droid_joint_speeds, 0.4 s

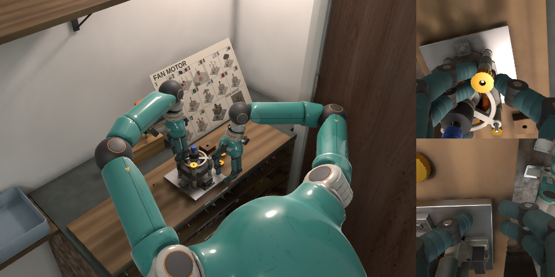R joints 90 75 -51 118 100 -82 -128, 449 -162 42, -3 28 -96, -98 -20 -3, 26, tips 0 -22 145, 12 21 146, -12 22 147. L joints 135 31 -88 67 -66 91 58, 539 -40 131, -6 0 -100, 99 -9 -6, 17, tips 0 16 145, 12 -17 146, -12 -18 146. Torso joints 369. Base. Camera -371 440 1046, 64 -42 -64, -56 -83 -1

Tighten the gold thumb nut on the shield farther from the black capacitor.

[0.00, 0.00, 0.00, 0.00, 0.00, 0.00, 0.00, 0.74, 0.000, 0.000, 0.000, 0.000, 0.000, 0.000, 0.000, 0.000, 0.000, -0.03, -0.04, 0.05, -0.04, -0.06, 0.07, -0.55, 1.00, 0.000, -0.056, -0.034, 0.000, 0.043, -0.020, 0.000, 0.045, -0.022, 0.000, 0.000, 0.000, 0.000]
